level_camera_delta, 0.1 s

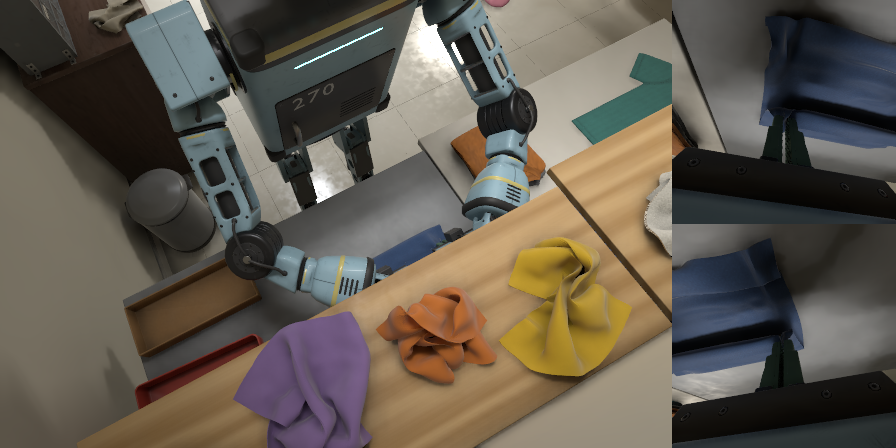R 50 993 248, -20 90 38, -88 0 -47, 2. L 212 993 335, -20 90 38, -89 0 -46, 6. Base. Camera 1045, -5 93 37, 100 6 0

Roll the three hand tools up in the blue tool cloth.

R504505493501500501501 L504505492502500500499 B500500500
